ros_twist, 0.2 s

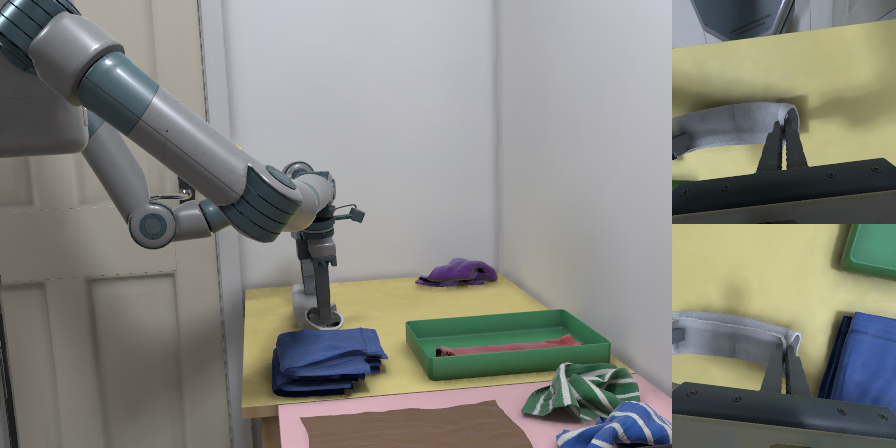R 557 -69 819, 6 10 -99, -15 -98 -11, 6. L 586 130 817, 2 -11 -99, 16 98 -11, 7. Base. Camera 106 -1528 1267, 31 93 -17, 95 -32 -5

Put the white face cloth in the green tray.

right_twist: {linear: {x: 0.008, y: -0.008, z: 0.067}, angular: {x: 0.07, y: -0.12, z: -0.27}}
right_gripper: {position: 0.006}
left_twist: {linear: {x: 0.029, y: -0.011, z: 0.066}, angular: {x: -0.03, y: -0.13, z: -0.26}}
left_gripper: {position: 0.007}
cmd_vel: {linear: {x: 0.000, y: 0.000}, angular: {z: 0.00}}
